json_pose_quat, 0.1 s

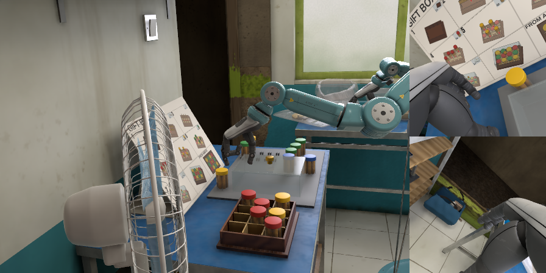R 316 -332 869, -6 0 -100, 100 0 -6, 96, tips 15 -12 123, 21 106 124, 4 106 125. L 611 483 903, 0 0 -100, -91 -41 0, 34, tips 15 -13 124, 15 -80 126, 7 -43 74. Base. Camera 222 1514 1300, 41 -87 -28, -91 -41 -6
{"right": {"position": [0.316, -0.332, 0.869], "rotation": [0.020, -0.707, -0.707, 0.020], "gripper": 0.096, "thumb": [0.015, -0.012, 0.123], "index": [0.021, 0.106, 0.124], "middle": [0.004, 0.106, 0.125]}, "left": {"position": [0.611, 0.483, 0.903], "rotation": [0.002, 0.839, -0.543, -0.001], "gripper": 0.034, "thumb": [0.015, -0.013, 0.124], "index": [0.015, -0.080, 0.126], "middle": [0.007, -0.043, 0.074]}, "base": [0.000, 0.000, 0.000]}

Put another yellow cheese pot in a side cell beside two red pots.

{"right": {"rotation": [0.021, -0.707, -0.707, 0.019]}, "left": {"position": [0.653, 0.456, 0.897], "rotation": [-0.002, 0.882, -0.472, 0.000], "index": [0.015, -0.081, 0.126]}}
